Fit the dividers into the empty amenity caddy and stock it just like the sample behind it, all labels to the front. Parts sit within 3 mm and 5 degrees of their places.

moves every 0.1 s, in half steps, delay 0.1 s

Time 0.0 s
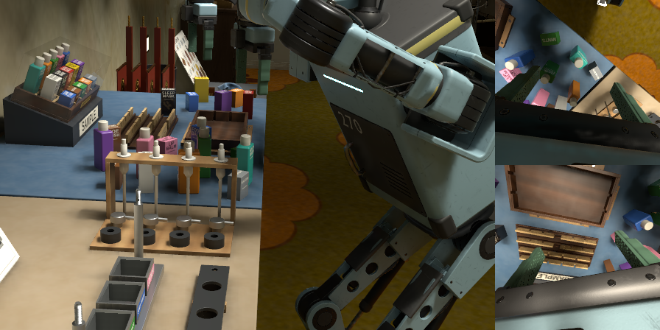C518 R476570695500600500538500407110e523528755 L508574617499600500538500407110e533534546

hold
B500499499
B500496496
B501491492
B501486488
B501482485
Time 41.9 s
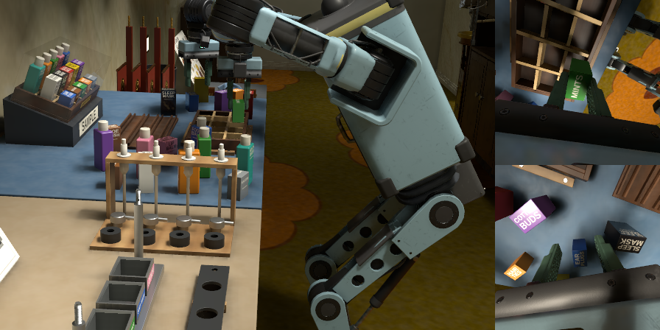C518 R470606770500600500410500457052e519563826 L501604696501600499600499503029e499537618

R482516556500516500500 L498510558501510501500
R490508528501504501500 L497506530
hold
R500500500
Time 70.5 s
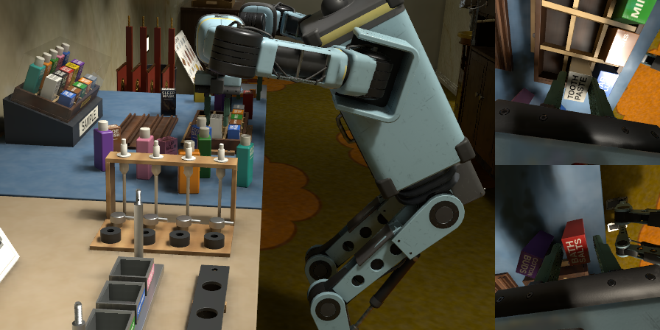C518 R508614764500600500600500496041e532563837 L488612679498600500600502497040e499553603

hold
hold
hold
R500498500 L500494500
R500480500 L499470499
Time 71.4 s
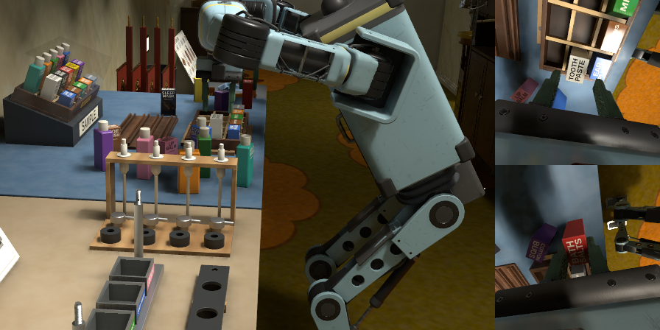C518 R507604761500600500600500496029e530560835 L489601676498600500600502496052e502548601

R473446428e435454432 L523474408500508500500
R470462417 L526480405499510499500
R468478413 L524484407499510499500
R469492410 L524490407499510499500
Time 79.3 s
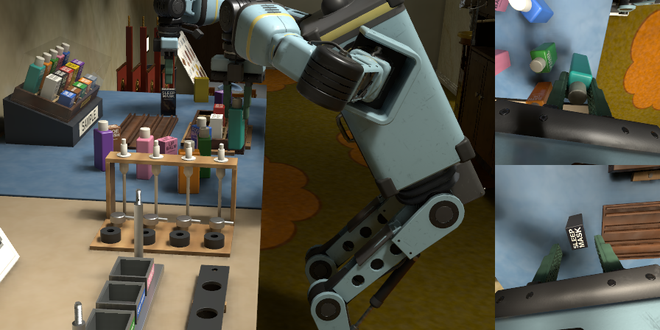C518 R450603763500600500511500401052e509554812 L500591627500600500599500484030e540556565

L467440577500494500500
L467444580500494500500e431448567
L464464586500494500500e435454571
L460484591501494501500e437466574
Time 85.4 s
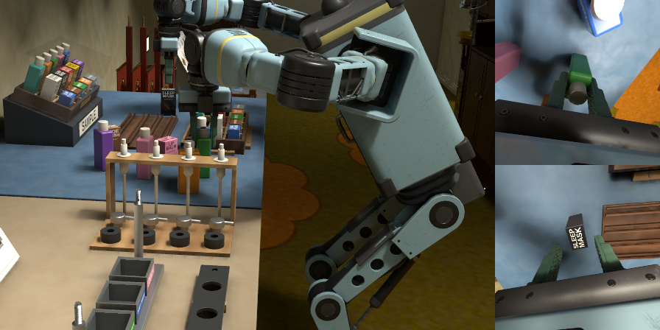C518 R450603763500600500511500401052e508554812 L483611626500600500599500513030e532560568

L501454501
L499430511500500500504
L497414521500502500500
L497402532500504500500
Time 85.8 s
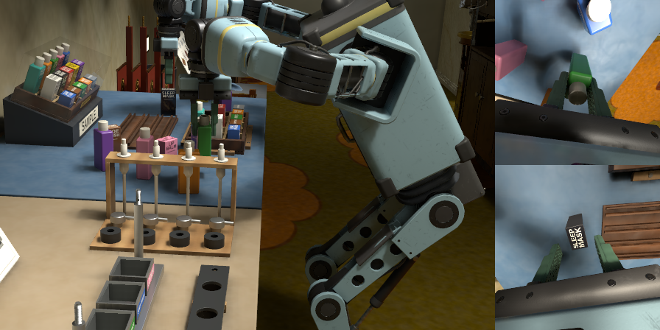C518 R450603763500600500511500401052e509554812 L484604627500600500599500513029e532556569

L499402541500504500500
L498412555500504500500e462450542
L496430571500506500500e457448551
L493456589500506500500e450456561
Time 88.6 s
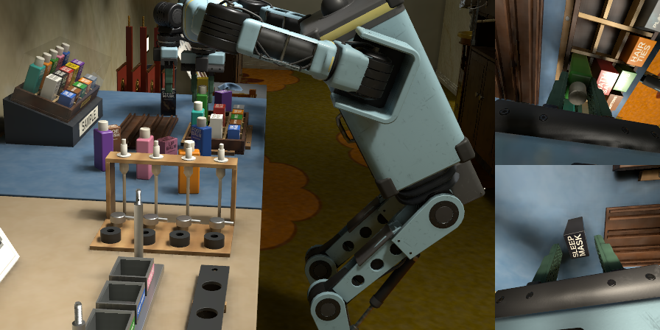C518 R450610763500600500511500401052e508558813 L477605708500600499600500497030e492547634

R500512500 L500514500503500500506
hold
L500500500
hold
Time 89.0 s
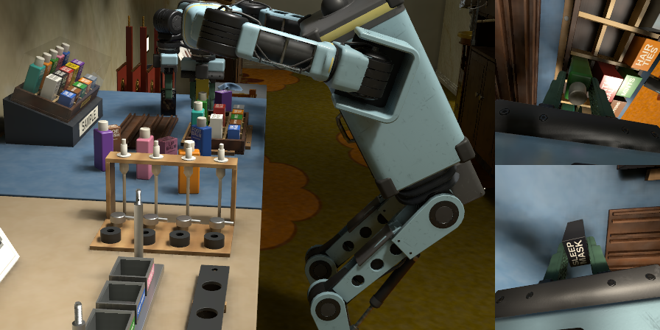C518 R450614763500600500511500401029e508560813 L477609708500600500600501497036e492548633

hold
L500496500
L500476500
R500498500 L500454500
R500480500e503482500 L500444500
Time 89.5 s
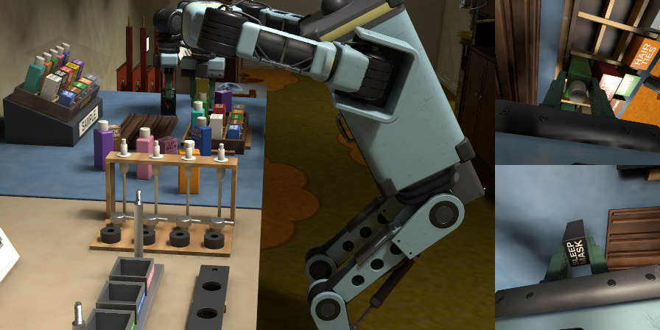C518 R450614763500600500511500401029e508560813 L477608708500600500600500497036e492548633

R502458496 L500444494497500500517
R511442479500494500500 L501452467499494499500
R524438460500484500500 L498464438500484500500
R532438440500470500500 L497480412500470500500
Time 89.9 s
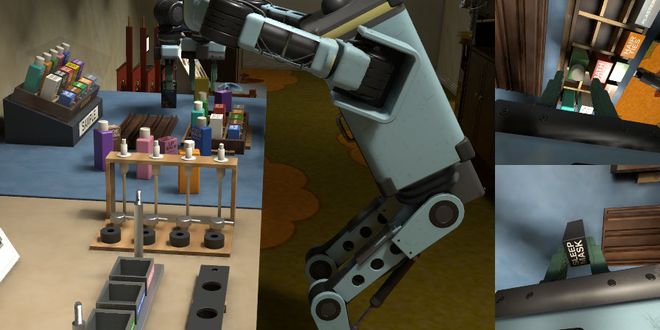C518 R451606762500600500513500401029e508555812 L477595705500600500600500499049e494542630

R538444429501458499500 L498494398500456500500e527492407
R543448425501452499500 L497502394500448500500e534494403
R543450425501450499500 L498502395500444500500e538500407
R542448423500448500500 L498500395499444499500e542502412
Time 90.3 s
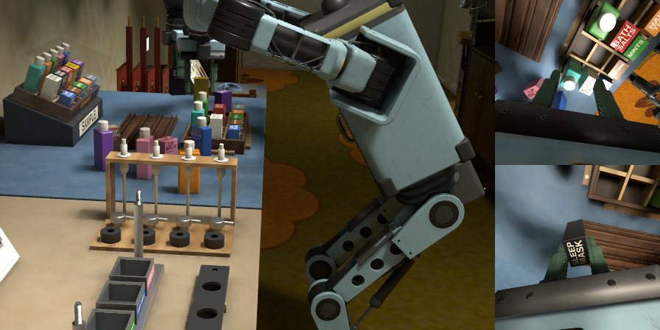C518 R459593747500600500541500409029e506549806 L477593684499600500596501529053e500540611

R542450423499450499500 L498500395499444499500
R542452423500450497500e490468453 L498500395500444500500
R543456422501450499500 L498504395500444500500
R545468418500450500500 L498502395499444499500
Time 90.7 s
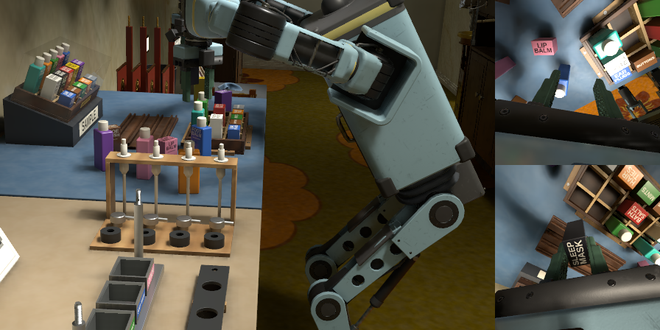C518 R468582730500600500573500432029e503543796 L477593660500600500574500567053e511542592

R548484415500450500500 L498502395497444500500e558512438
R549496414501450499500 L495502395499444501500
R546504414500450500500 L498502395500446500500
R545522418499454499500 L499504394499444499500
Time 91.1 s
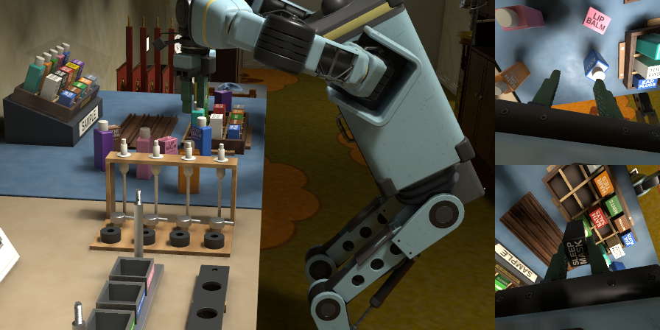C518 R479577711500600500594500465029e500540782 L477593637499600500539500592053e524546577

R540536427499460499500e489512445 L497504394499444499500
R527546452500474500500 L496502396500452500500
R514546474500488500500 L498500401499460501500
R506528489 L498502416499474501500
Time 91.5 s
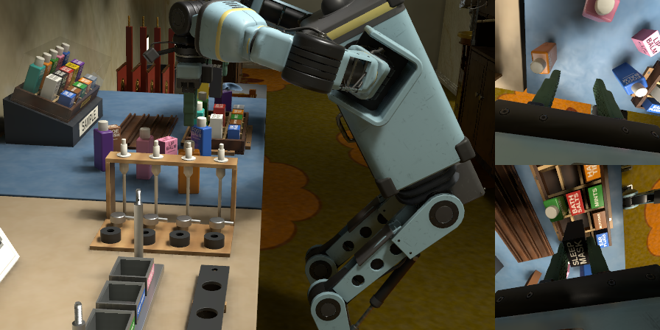C518 R487584696500600500600500494029e498542770 L477594613500600501499499600053e536552567

R503510497 L498502438499488501500
R500500500 L498500467
L499500490499500499500
hold
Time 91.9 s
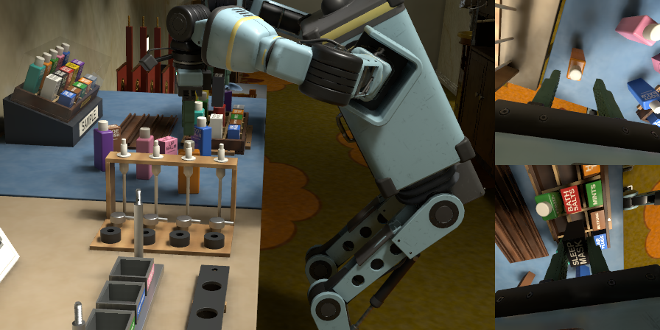C518 R488588694500600500600500495029e497545769 L477594600499600501486499599053e543556564

hold
R500520500499500499500 L503510500
R500544500497500497500 L507524499500498500500
R499568501 L506540500
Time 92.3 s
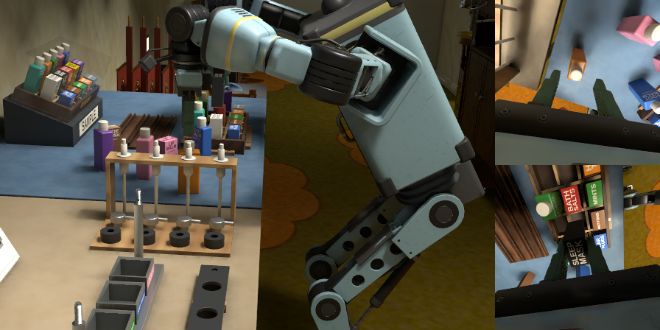C518 R488590694500600500600500495029e497546770 L477595599500600500486500599053e543556564

R500578500e493538507 L503548500e507508496
R500572500e494530505 L500548500
R501554501 L500542500
R501540501 L500534500
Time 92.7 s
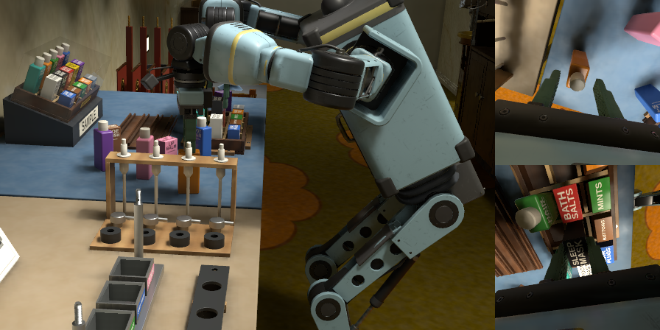C518 R488605694501600499600499495029e495554771 L478605599500600500485500599053e544558563

R500530500499498499511 L500526500500500500471
R500514500 L500512500
R500504500500500500500 L500504500
hold
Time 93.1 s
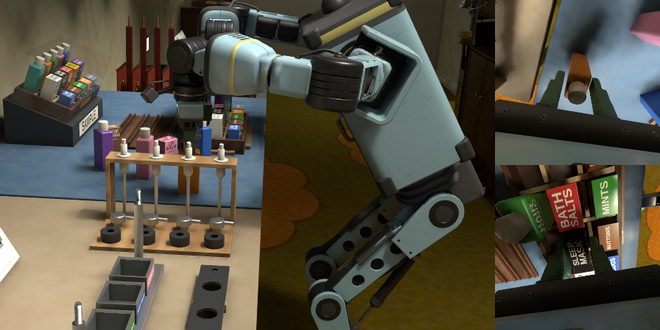C518 R488612694502600499600498496040e494557771 L478611599501600500485500599033e544559563

hold
hold
R500496500 L500496500500500500493
R500470500 L500478500501500501504
R500442503500498500512 L500456503
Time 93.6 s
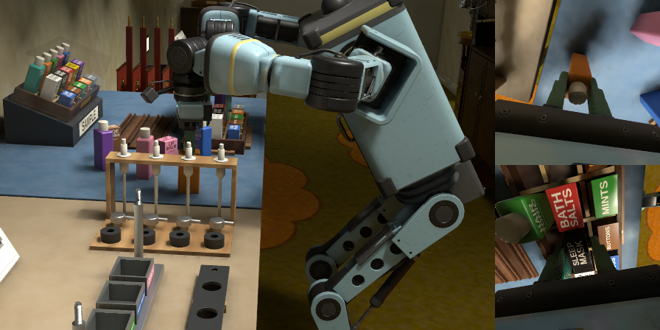C518 R488612694502600499600498496040e494557771 L478610599501600500485500599030e544559563

R502426514500482500500 L500442521500506500500
R501424528501464501500 L499434544499516499500
R500444545501446501500e509474535 L500434567499530499500
R502468557501434499500e510492550 L501440579500544500500e460456527
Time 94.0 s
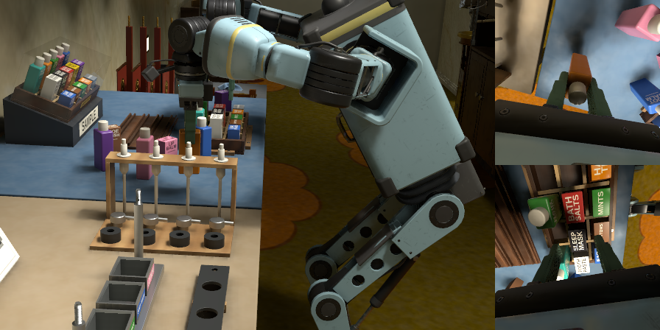C518 R488597697501600499600499510052e496551774 L478599604500600500491500600030e542556564

R503484564501430499500e508510557 L502444584500554500500
R503496564500428500500e510514563 L501442582500556500500
R502500565500428500500 L499442584500556500500
R502502565501428499500 L499444586501558499500
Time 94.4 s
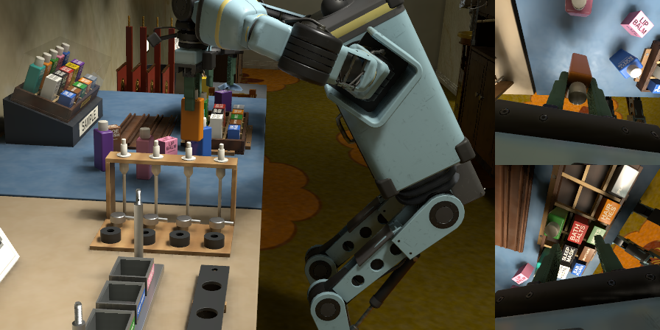C518 R489592709501600499585500552052e498551786 L478587620500600500524500597030e532546571

R503506564501428499500 L502458589501558499500
R503510564501428499500e523504560 L501472592500556500500
R503514564500428500500e529498563 L501482598500556500500
R502514565500428500500e529508560 L501488601501556499500
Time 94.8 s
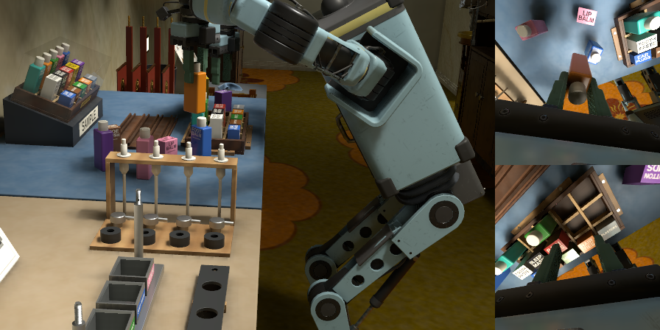C518 R489594725501600499538500592052e501554799 L477576641500600499567500574030e521539582

R502516565501430499500e528518556 L501494601501556499500
R502514562501430499500 L500496599501556501500
R503516564500428500500 L499496602501556501500e457486575
R503516564500428500500 L501498601500556500500e460486581
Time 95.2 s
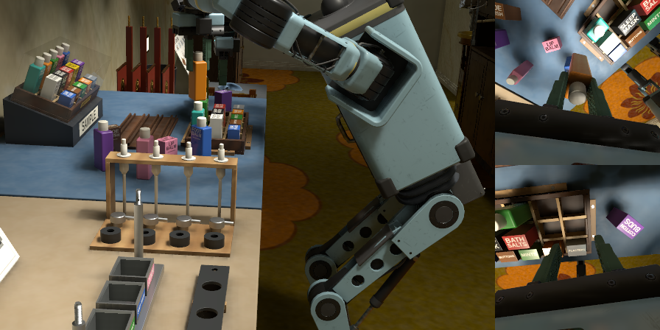C518 R489597740501600500485500599052e508558812 L477574664500600500592500539030e510535597

R503516567501428501500 L501502601500550500500e464492580
R501518568503432500500 L500506596503540500500
R503516564501450499500 L501510579503526500500
R504514555500470500500 L501510555500512500500
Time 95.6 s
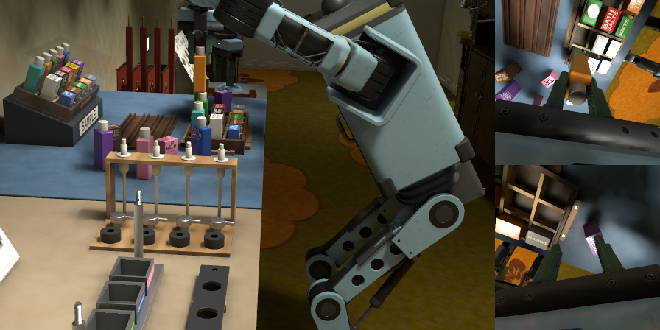C518 R490601755500600500436500577052e517563824 L477574686500600500600500502030e501533615

R502508533500486500500 L501506528
R501502510
hold
hold
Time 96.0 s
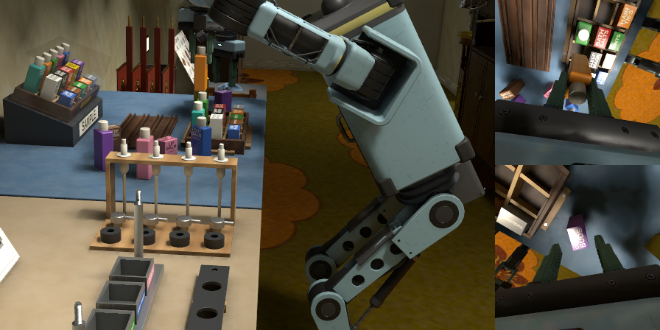C518 R490603763500600500426500567052e522565830 L477576694500600500600500496030e499533622

hold
hold
R499506501 L501518501
R499512501 L503540500501498501500
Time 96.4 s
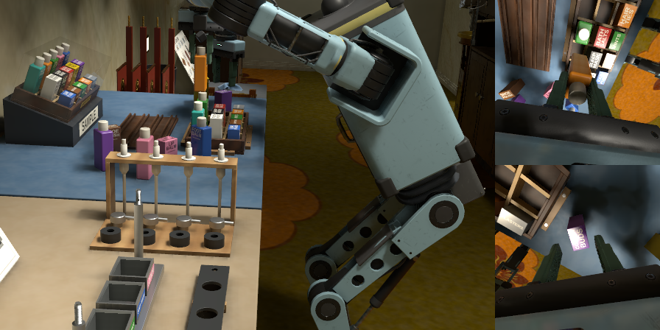C518 R490603763500600500426500568052e522565830 L477576694500600500600500496030e499533622

R500520503 L501564499
R500524503 L501578499e489532491
R500528500 L500586500e488536495
R500528500 L500584500e489534496
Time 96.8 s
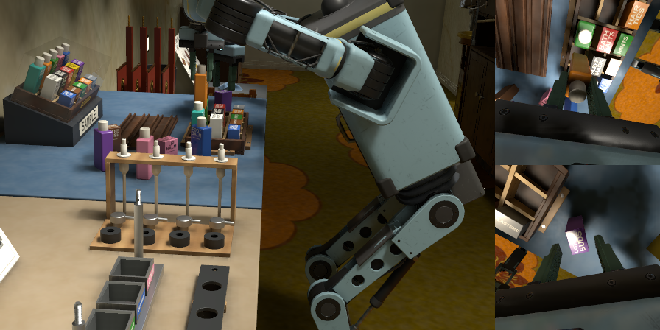C518 R490607763500600500426500568052e523567830 L477589694500600500600500497030e497539620

R500524500 L500570500
R500520500 L500550500
R500516500 L501536499
R500512500500498500471 L500528500500500500510
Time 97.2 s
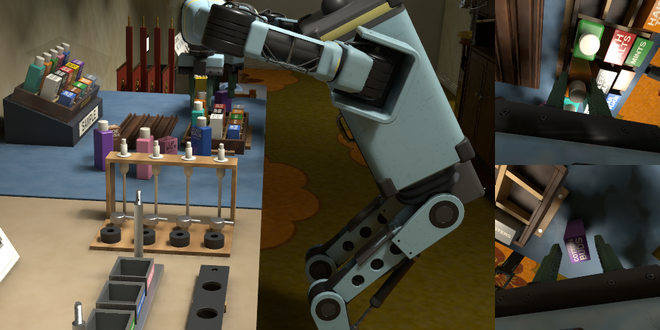C518 R490612763500600500426500568052e523569831 L477603694500600500600500497030e495546620

R500506500 L500514500500500500506
hold
hold
R500498500 L500496500
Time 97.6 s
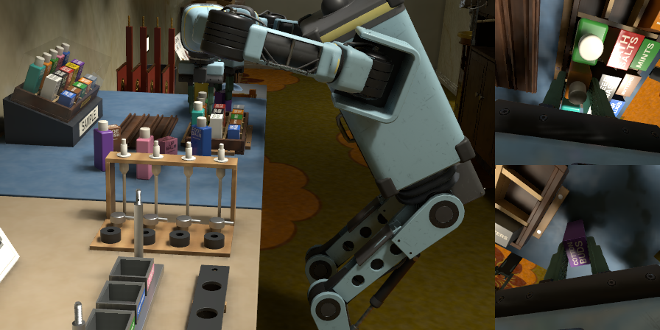C518 R490614763500600500426500567029e523570831 L477608694500600500600500497036e495548619

R500480500 L500476500
R500460500500506500500 L500454500
R501452492500526500500e491472492 L500444500
R500454484500546500500e485468486 L500444497500504500517
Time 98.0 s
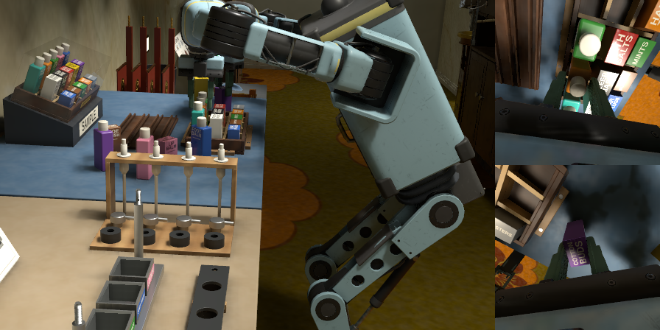C518 R490611763500600500426500567029e523569830 L477605694499600500600501497036e495545619

R500464479500560500500 L501452480500526500500
R500476476499566501500 L502464460499548501500
R500482476500566500500 L501482453500562500500
R500482476500566500500 L501494456500570500500e511510461
